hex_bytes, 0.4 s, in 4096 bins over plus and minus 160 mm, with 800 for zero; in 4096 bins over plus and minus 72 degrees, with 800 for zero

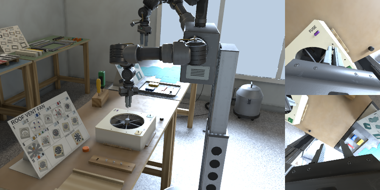R 23 422 1976, 0 100 0, -48 0 88, 48. L -65 742 1656, 0 100 0, 93 0 37, 8. Base. Camera 878, 1 38 93, 100 -3 0

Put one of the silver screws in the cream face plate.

8008008008008008009087FD7FD845800800800FED800800800
